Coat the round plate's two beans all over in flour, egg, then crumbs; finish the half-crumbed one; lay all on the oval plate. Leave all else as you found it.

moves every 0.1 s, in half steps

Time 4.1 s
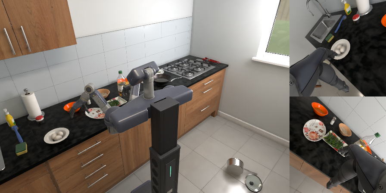C530 R451698593499600500428499569096t515488623i521606624m504606625r487607622l472604602e461687513 L366697539501600503597499524096t515512623i521394624m504394625r487393622l472396602e433710532

R502498500 L502498498
R510492505504506502500
R521480517512516503500
R528470524516524503500
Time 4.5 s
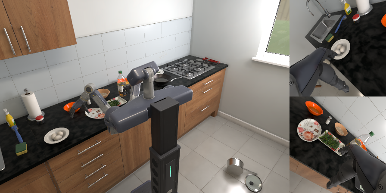C530 R453695596498600506434494575096t515488623i521606624m504606625r487607622l472604602e461688513 L366697539501600503597499524096t515512623i521394624m504394625r487393622l472396602e432710532

R532466528518530503500 L504498500
R534466530520530503500
R534466530522530503500
R534466530520530505500
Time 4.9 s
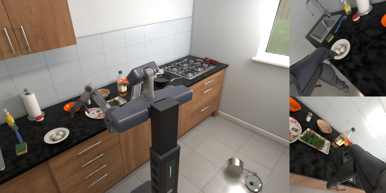C530 R460688603499598521453480586096t515488623i521606624m504606625r487607622l472604602e462691514 L366697539501600503597499524096t515512623i521394624m504394625r487393622l472396602e433710532

R532466530520530505500e502514506
R532466532520530503500e502514508
R532466530520530503500
R532466530520530503500
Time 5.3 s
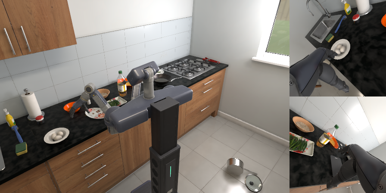C530 R467680611502593536474466590096t515488623i521606624m504606625r487607622l472604602e463694516 L366697539501600503597499524096t515512623i521394624m504394625r487393622l472396602e433710532

R532466530522530503500
R532466530522530505500
R530466530520528505500
R532466532520530503500
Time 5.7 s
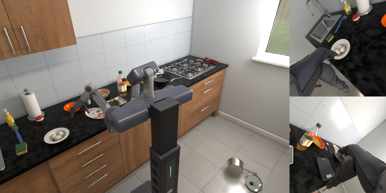C530 R474672618509587549496451587096t515488623i521606624m504606625r487607622l472604602e464699521 L366697539501600503597499524096t515512623i521394624m504394625r487393622l472396602e433710532

R532468532520530503500
R528470528518526503500
R523474523516522503500
R517482515512516501500
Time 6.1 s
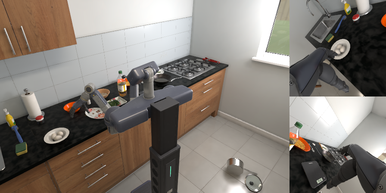C530 R479666625518580557513440579096t515488623i521606624m504606625r487607622l472604602e464702527 L366697539501600503597499524096t515512623i521394624m504394625r487393622l472396602e433710532

hold
R504498500
Re498494496
hold
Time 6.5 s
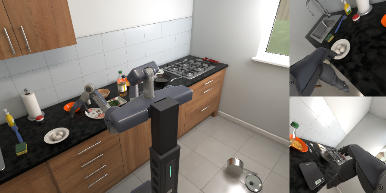C530 R480666625519579558514439578096t515488623i521606624m504606625r487607622l472604602e464702528 L366697539501600503597499524096t515512623i521394624m504394625r487393622l472396602e433710532

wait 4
R504500498
hold
hold
R504498498
Rm500498500
Ri498500500m500481499r500489501l500498501
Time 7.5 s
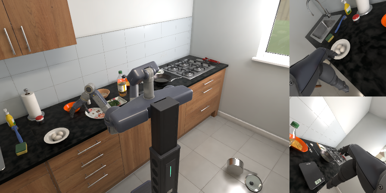C530 R480666625519579558514440578096t515488623i521606624m504605625r487607622l472604602e464702528 L366697539501600503597499524096t515512623i521394624m504394625r487393622l472396602e433710532

Ri496500500m500456485r500458494l502476507
Ri495500500m502444462r502436467l506446496
Ri496500500m502457456r503447447l507438468
Rm502480467r502475452l504460454
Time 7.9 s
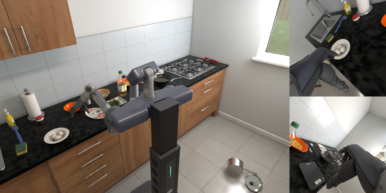C530 R480666625519579558514440578073t515488623i516605624m506546586r490540582l478542588e464702528 L366697539501600503597499524096t515512623i521394624m504394625r487393622l472396602e433710532

Rl502486464
Rm500498493
Rt500501500i500497501m500500495r500500498l501501493
R509494512500500502500t500509501i500486501r500500499
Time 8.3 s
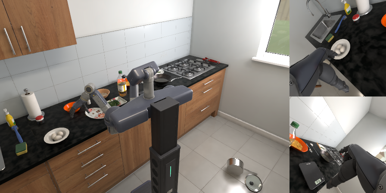C530 R480666625519579558514440578070t515489623i515604624m506543575r490540567l479539561e464702528 L366697539501600503597499524096t515512623i521394624m504394625r487393622l472396602e433710532

R520486531500500504500t500512501i500484499
R531478552500498508500t500514500i500486496
R540468572501496510500t500512494i500488485
R549464581503496510500t500513487i501488484
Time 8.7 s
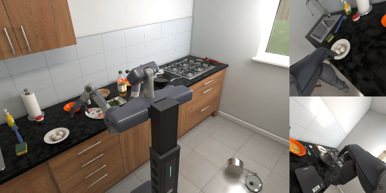C530 R487660638513580558516441579042t515506622i516582616m506543574r490540566l479539559e462694537 L366697539501600503597499524096t515512623i521394624m504394625r487393622l472396602e433710532

R551462583503496510500t501512484i501490488e496438572
R549462585503496510500t501511487i501490495e505434576
R549460585503496510500t501513493i501490499e515438581
R549462585503496510500i501495500e523442579
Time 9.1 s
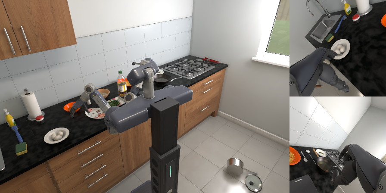C530 R497652658506581559518441579021t517521607i517569608m506543574r490540566l479539559e463680554 L366697539501600503597499524096t515512623i521394624m504394625r487393622l472396602e433710532

R549462583503496510500t501510499i501495500
R549462583503498512500t500501500i500498499r500500499
R549462585503498512500t500504498i501490496m500500498r500500497l500500498
R547462583505496510500t500499500i500498500m500500501r501500500l500499500
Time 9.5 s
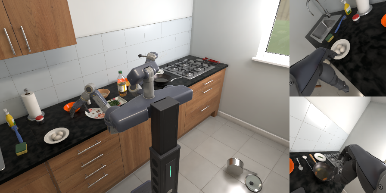C530 R507644677498580560521442579012t517527606i518563606m506543573r490540565l479539558e472667572 L366697539501600503597499524096t515512623i521394624m504394625r487393622l472396602e433710532

R545464579504496508500t500502500m500500501r500500501l500500501e558454565
R536470564502498508500t500503500i500498501m500500501r500500501l500500501e551462549
R527478544502498506500t501511497i502490496m500500497r500501498l500501498e540474536
R514488525502498504500t500502499i500498499m500501500r500501500l501500500
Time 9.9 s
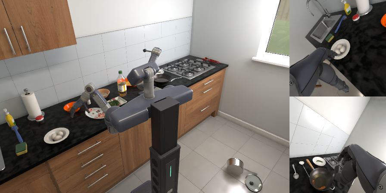C530 R514638690493579561522442578003t517533605i519559605m506543572r490540565l478540558e483659583 L366697539501600503597499524096t515512623i521394624m504394625r487393622l472396602e433710532

R504494508t500498501i499504501m500500501r500500501
Rt500495502l500500501
Rm500500501
hold
hold
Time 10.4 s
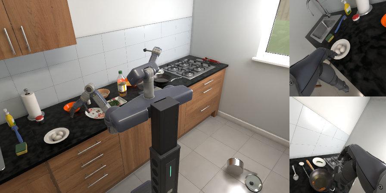C530 R514638691492579561522442578010t517529606i518565608m506544574r490540566l478539559e484658584 L366697539501600503597499524096t515512623i521394624m504394625r487393622l472396602e433710532

hold
R500498496
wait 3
B500498501
B501494503
B501488506
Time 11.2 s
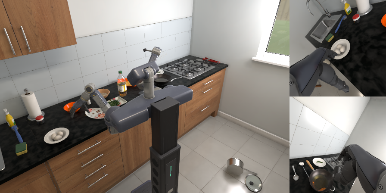C530 R514638691492579561522441578010t517529606i518565608m506544574r490540566l478539559e484658584 L367697539501600503597498524096t515512623i521394624m504394625r487393622l472396602e433710533

B501482509
B502476511
B503470514
B504465517
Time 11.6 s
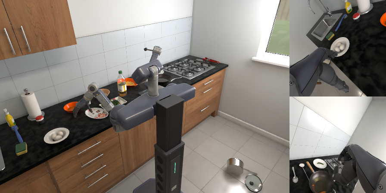C530 R515638698490579561519441579010t517529606i518565608m506544574r490540566l478539559e488658590 L373697541501600503596498528096t515512623i521394624m504394625r487393622l472396602e439710537

B504460519
R502500500 B504456521
B505451524
B506447526
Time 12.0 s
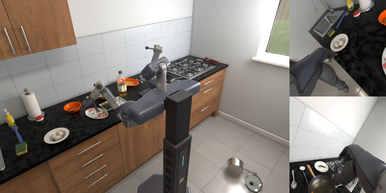C530 R515638711486579560514441580010t517529606i518565608m506544574r490540566l478539559e496658602 L384697545501600503594499534096t515512623i521394624m504394625r487393622l472396602e450710545

B506444527
B506441528
B507437530
B507435531
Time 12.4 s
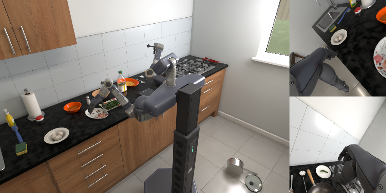C530 R514638729481579559507441581010t517529606i518565608m506544574r490540566l478539559e505658619 L398697552500600503591499542096t515512623i521394624m504394625r487393622l472396602e465710558

B507434532
B508433533
B508432533
B508432533
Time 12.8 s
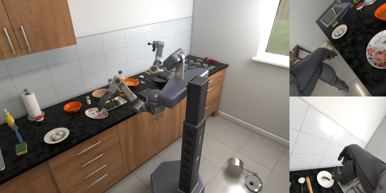C530 R512638750475579556499442581010t517529606i518565608m506544574r490540566l478539559e513658639 L414697562500600503586499551096t515512623i521394624m504394625r487393622l472396602e479710575

B508432533
B507433533
B507434532
B507436530
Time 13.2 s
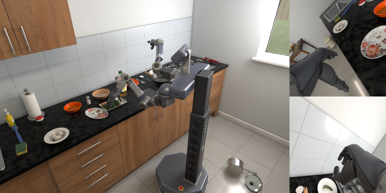C530 R507638770470579554491442581010t517529606i518565608m506544574r490540566l478539559e519658659 L428697573500600503580499559096t515512623i521394624m504394625r487393622l472396602e492710592

B507439529
B506442528
B506445527
B505449525
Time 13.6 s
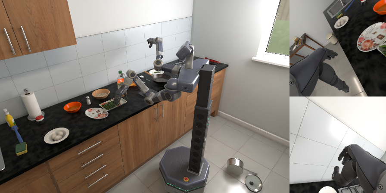C530 R501638787465579551484442580010t517529606i518565608m506544574r490540566l478539559e523658678 L440697584499600503575499566096t515512623i521394624m504394625r487393622l472396602e502710608

B505453523
B504458520
B504463518
B503468516
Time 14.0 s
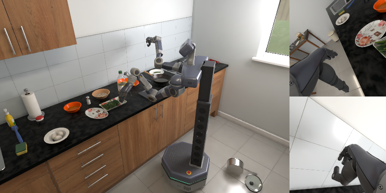C530 R496638799462579548479442578010t517529606i518565608m506544574r490540566l478539559e525658691 L448697593499600503571499571096t515512623i521394624m504394625r487393622l472396602e508710621

B503473513
B502478510
B501484507
B500491505
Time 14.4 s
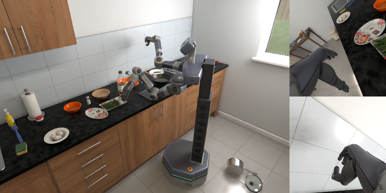C530 R493638805460579547476442578010t517529606i518565608m506544574r490540566l478539559e525658698 L451697598499600503568499573096t515512623i521394624m504394625r487393622l472396602e511710628

B500497502
hold
hold
hold
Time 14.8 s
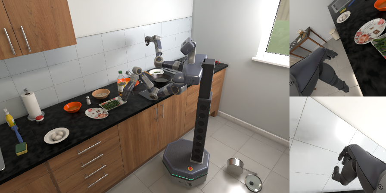C530 R492638805460579547476441577010t517529606i518565608m506544574r490540566l478539559e525658699 L452697597499600503568499573096t515512623i521394624m504394625r487393622l472396602e511710628

hold
hold
R504496500
R506488500502500502500
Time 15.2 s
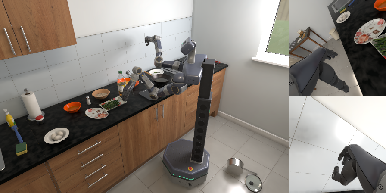C530 R492638805460579547476442578010t517529606i518565608m506544574r490540566l478539559e525658699 L452697598499600503568499573096t515512623i521394624m504394625r487393622l472396602e511710628

R510480503504502504500e503508514
R515472509508504504500e503516524
R517464513510504503500e506516530
R521458515510502505500e510516537
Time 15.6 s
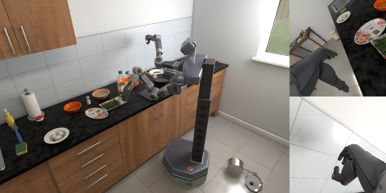C530 R495632808460575552479437575010t517529606i518565608m506544574r490540566l478539559e526660703 L452697598499600503568499573096t515512623i521394624m504394625r487393622l472396602e511709628

R521454513512502507500e513520543
R519452513514502505500e515520543
R517454511514502503500e519522549
R515456509514502503500e525528557
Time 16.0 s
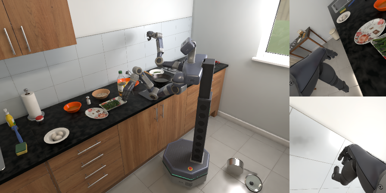C530 R499622811458568560483429569010t517529606i518565608m506544574r490540566l478539559e530664713 L452697598499600503568499573096t515512623i521394624m504394625r487393622l472396602e511709628

R509464510514500501500e532532560
R505476510514496497500e536530560
R499490510512496493500e542532562
R493504512508496492500e548530563
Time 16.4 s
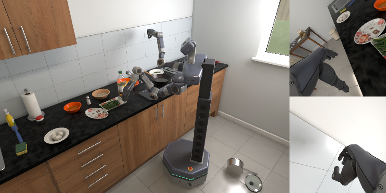C530 R499616814459563566480423561010t517529606i518565608m506544574r490540566l478539559e538671727 L452697598499600503568499573096t515512623i521394624m504394625r487393622l472396602e511710628

R489524515503494490500e556532561
R489544519499494486500e562532558
R491564525495494484500e565528556
R496586530491494483500e567530550
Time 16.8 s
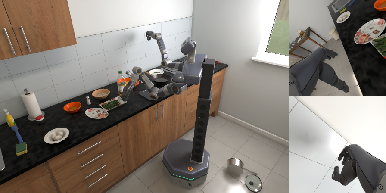C530 R497626819463567564470426560010t517529606i518565608m506544574r490540566l478539559e551677740 L452697598499600503568499573096t515512623i521394624m504394625r487393622l472396602e511710628

R502604532485496481500e573528546
R512620533481498481500e575526542
R524632537477500481500e574526534
R536640534473502482500e572522528
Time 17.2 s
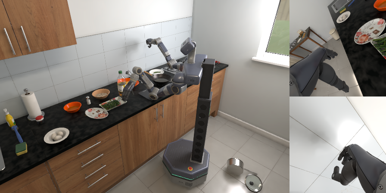C530 R499653827474580553459441569010t517529606i518565608m506544574r490540566l478539559e567684749 L452697598499600503568499573096t515512623i521394624m504394625r487393622l472396602e511710628

R546644531469506482500e571520520 L502500496
R556646527469508484500e569516518
R563642520469508486500e567518512
R569634514467510488500e561512508
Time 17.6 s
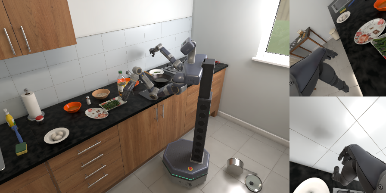C530 R512686833487593534458464583010t517529606i518565608m506544574r490540566l478539559e583688753 L452697598499600503568499573096t515512623i521394624m504394625r487393622l472396602e511710628

R570626506469512490500e554512505
R570614500471512492500e548514501
R566602496473512492500e540510500
R562586494478510493500e536506500
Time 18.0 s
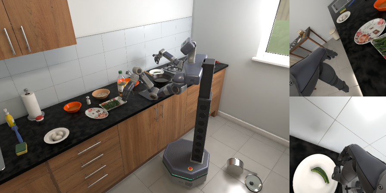C530 R527713833496599513464486592010t517529606i518565608m506544574r490540566l478539559e595691753 L452697598499600503568499573096t515512623i521394624m504394625r487393622l472396602e511710628

R554570491482510495500e528508498
R544554491484508497500e520504499
R532538492488506497500e510502499
R520522493494504498500e506502500
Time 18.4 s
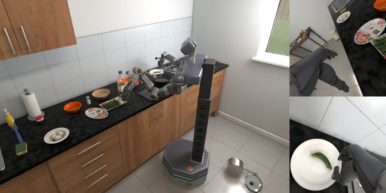C530 R537726832500600501470499595010t517529606i518565608m506544574r490540566l478539559e601693753 L452697598499600503568499573096t515512623i521394624m504394625r487393622l472396602e511710628

R510508495e504500500
hold
hold
hold
R500498496
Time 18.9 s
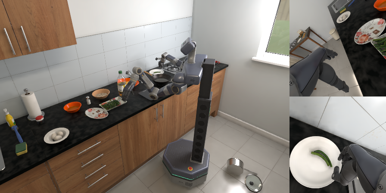C530 R538728832500600500471500596010t517529606i518565608m506544574r490540566l478539559e602693753 L452697598499600503568499573096t515512623i521394624m504394625r487393622l472396602e511710628

hold
R492504496500502500500
R480514497500504500500
R468526496500506500500
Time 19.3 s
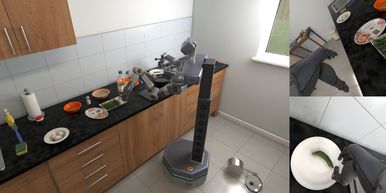C530 R536730831500600500472500596010t517529606i518565608m506544574r490540566l478539559e600693753 L452697598499600503568499573096t515512623i521394624m504394625r487393622l472396602e511710628

R460534494500510498500
R462536494500510498500
R470534494500506500500
R484530495502504500500
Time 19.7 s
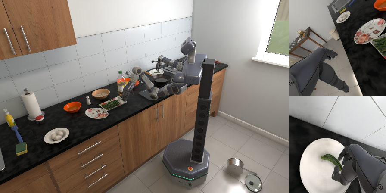C530 R527738831501600499478501597010t517529606i518565608m506544574r490540566l478539559e592695752 L452697598499600503568499573096t515512623i521394624m504394625r487393622l472396602e511710628

R494526494
R500520492
R503512488500500502500
R505506484
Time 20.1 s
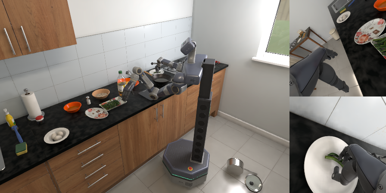C530 R526742830500600500479500598010t517529606i518565607m506544574r490540566l478539559e592697751 L452697598499600503568499573096t515512623i521394624m504394625r487393622l472396602e511710628

R507506478
R507504476i500500501
R507504476
R507504482i500500502
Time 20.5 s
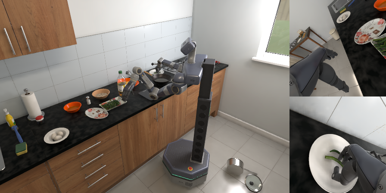C530 R527742826500600501479499598010t517529606i518565607m506544574r490540566l478539559e595700750 L452697597499600503568499573096t515512623i521394624m504394625r487393622l472396602e511710628

R508504492
R512506503e502492504
R521508513
R523512513i499501502
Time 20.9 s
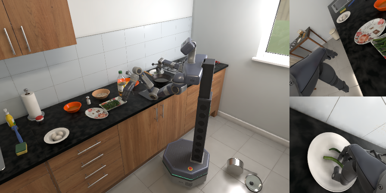C530 R529744826500600500479500598010t517529606i518565608m506544574r490540566l478539559e597699751 L452697597499600503568499573096t515512623i521394624m504394625r487393622l472396602e511710628

R512510507i499500500
R506506502i500500499
hold
hold
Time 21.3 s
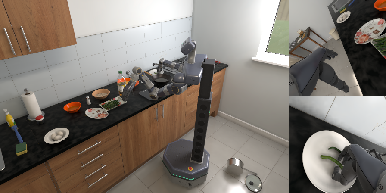C530 R531745828500600500479500598010t518529606i518564607m506544574r490540566l478539559e597700750 L452697597499600503568499573096t515512623i521394624m504394625r487393622l472396602e511710628

Ri500501501
Ri499502501
hold
hold
Ri499502502
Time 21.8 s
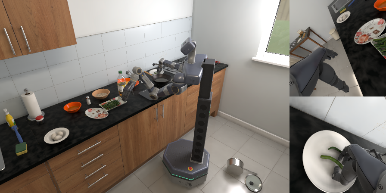C530 R531745828500600500479500598010t517529606i518565607m506544574r490540566l478539559e597700751 L452697597499600503568499573096t515512623i521394624m504394625r487393622l472396602e511710628

Rt500503501i500498502
Rt500504501i500496501
Rt500504500
Rt500503500i501495500
Ri501495500
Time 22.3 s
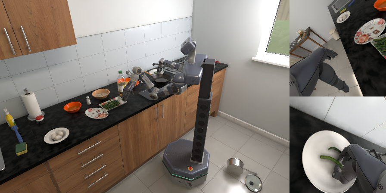C530 R531745828500600500479500598004t518533606i518561607m506543574r490540566l478539559e597700751 L452697598499600503568499573096t515512623i521394624m504394625r487393622l472396602e511710628

Rt500502500
Rt500502500i500496501
Rt500498500i499500501
Rt500500499i500499499m500500499r500500499
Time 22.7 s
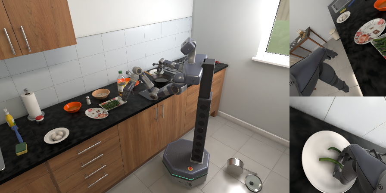C530 R531745828500600500479499598001t517534607i519557608m506543574r490540566l478539559e597700751 L452697597499600503568499573096t515512623i521394624m504394625r487393622l472396602e511710628

Rt501502498i501498498m500500497r500500497l501500497
R502500496
R502488496i500497500m500500497r500500497
R500470496m500500497r500500497l500500498
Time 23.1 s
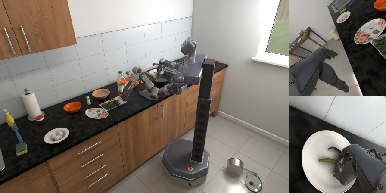C530 R531744828500600500479500598000t518535605i519557607m506544571r490540563l479539557e597700751 L452697598499600503568499573096t515512623i521394624m504394625r487393622l472396602e511710628

R500444498t500503500m500500497r500500497l500500498
R502426496t500503499i501497499m500500497r500500497l500501498
R506414494504500502500t500504499i501496499m500500497r500500497l501501498
R512406491510500503500m500500497r500501498l500501498e521470509
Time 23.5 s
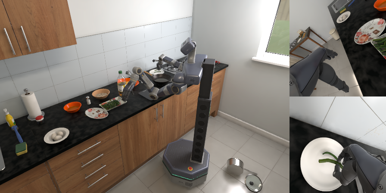C530 R531730828499600501479499598000t518535606i519556607m506544568r490540560l479540554e598695752 L452697598499600503568499573096t515512623i521394624m504394625r487393622l472396602e511710628

R521404489518500505500m500500497r500501498e540478504
R525402484525500509500i500496498m500501498l500501499e548488499
R529400482527500510500e546492497
R529400482529500510500r499501499e546490495
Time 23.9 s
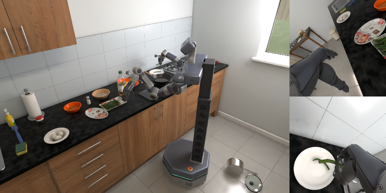C530 R536708826494598518480481596000t517535606i519555608m506544565r490541558l479541553e608691752 L452697598499600503568499573096t515512623i521394624m504394625r487393622l472396602e511710628

R529402482529500508500e542486495
R527402482529500510500e538490494
R529402482529500510500e534488494
R529402484527500508500e530486494
